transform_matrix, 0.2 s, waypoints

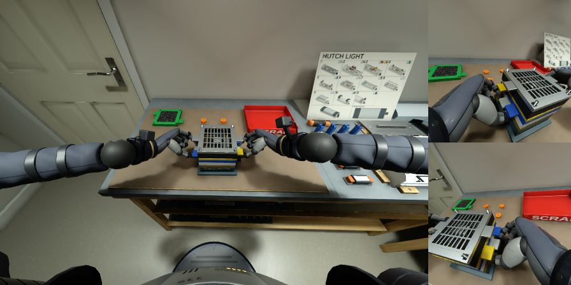R 446 -95 79, -1 72 -69, 100 -6 -8, 26, tips 15 18 125, 15 75 125, 7 44 75, -10 40 66, -21 39 59. L 451 72 80, 3 -75 -66, -99 6 -12, 26, tips 16 -19 125, 15 -75 125, 6 -44 75, -10 -40 66, -21 -39 59. Base. Head 0 48. Camera 129 0 466, 67 0 -74, 0 -100 0
right matrix: 0.099 0.995 -0.012 0.446 0.691 -0.060 0.720 -0.095 0.716 -0.080 -0.694 0.079; gripper: 0.026; thumb: 0.015 0.018 0.125; index: 0.015 0.075 0.125; middle: 0.007 0.044 0.075; ring: -0.010 0.040 0.066; little: -0.021 0.039 0.059
left matrix: -0.128 -0.991 0.030 0.451 -0.662 0.063 -0.747 0.072 0.739 -0.115 -0.664 0.080; gripper: 0.026; thumb: 0.016 -0.019 0.125; index: 0.015 -0.075 0.125; middle: 0.006 -0.044 0.075; ring: -0.010 -0.040 0.066; little: -0.021 -0.039 0.059
base: 0.000 0.000 0.000
head: -0.002 0.837

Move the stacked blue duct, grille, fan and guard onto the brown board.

right matrix: 0.081 0.996 -0.033 0.448 0.694 -0.033 0.719 -0.095 0.716 -0.082 -0.694 0.088; index: 0.015 0.076 0.126; middle: 0.006 0.043 0.074
left matrix: -0.104 -0.993 0.051 0.449 -0.665 0.031 -0.746 0.072 0.740 -0.112 -0.664 0.087; thumb: 0.016 -0.019 0.124; index: 0.015 -0.075 0.126; middle: 0.006 -0.043 0.073
head: -0.003 0.837
